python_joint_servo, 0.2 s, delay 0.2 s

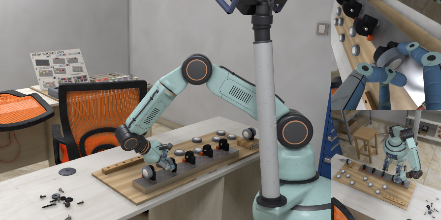R joints -42 47 89 -42 84 -23, 379 180 90, 0 -80 -61, -1 61 -80, 42, tips 0 24 114, 30 12 149, -29 12 149. Torso joints 214. Base. Camera -651 1129 748, 71 -64 -30, -67 -75 2
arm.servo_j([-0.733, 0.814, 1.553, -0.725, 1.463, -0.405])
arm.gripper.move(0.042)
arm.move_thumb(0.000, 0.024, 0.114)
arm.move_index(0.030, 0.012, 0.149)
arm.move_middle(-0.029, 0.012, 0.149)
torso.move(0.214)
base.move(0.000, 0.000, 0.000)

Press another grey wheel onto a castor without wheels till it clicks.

arm.gripper.move(0.068)
arm.move_index(0.046, 0.022, 0.148)
arm.move_middle(-0.045, 0.022, 0.149)
